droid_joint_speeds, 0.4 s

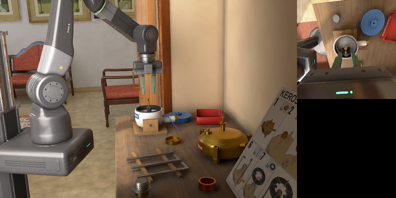R joints -48 23 102 0 54 -59, 371 243 1010, 0 0 -100, 96 29 0, 28. Torso joints 489. Base. Camera 665 -1117 1325, -21 95 -24, 98 20 -4

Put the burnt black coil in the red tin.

[0.02, 0.00, 0.05, 0.00, -0.05, -0.02, 0.75, 0.000, 0.000, 0.000, 0.000]
